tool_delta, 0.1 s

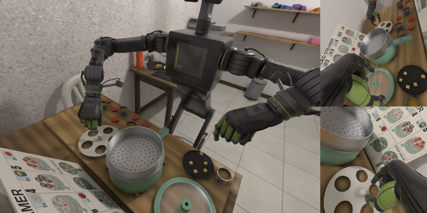R -229 456 446, -1 100 0, 2 0 -100, 16, tips 15 25 124, 15 68 125, 6 43 75, -10 40 66, -21 39 60. L 227 310 285, -1 100 -1, 99 1 -12, 39, tips 15 -10 124, 15 -84 125, 6 -43 74, -10 -40 66, -21 -39 59. Base. Camera 1378, 5 59 81, 100 -8 0

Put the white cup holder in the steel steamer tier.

R500500506500501502501t500500500i500500500m500500499r500500499l500500500 L500500500500500500499t500499500i500500500m500500500r500500500l500500499 B500500500
